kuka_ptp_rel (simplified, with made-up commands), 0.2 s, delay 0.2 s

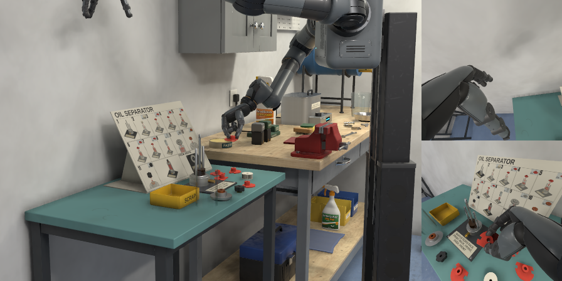R joints 13 75 -68 121 -15 -22 129, 430 -140 162, -2 60 -80, 99 -11 -10, 4, tips 15 32 123, 25 60 125, 6 45 63, -14 42 56. L joints 85 39 -43 54 55 -82 27, 798 216 580, -1 2 -100, -100 -1 0, 96, tips 17 13 122, 29 -106 123, 6 -107 125, -18 -107 121. Torso joints 890. Base. Camera 445 1897 502, 3 -98 -17, -100 -3 0

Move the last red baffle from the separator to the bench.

R: PTP_REL {A1 -12.40, A2 -4.35, A3 10.04, A4 -4.97, A5 -6.62, A6 6.61, A7 -1.14}
R: GRIP(0.0)
L: PTP_REL {A1 0.24, A2 -0.20, A3 -0.08, A4 -0.61, A5 0.06, A6 0.14, A7 -0.26}
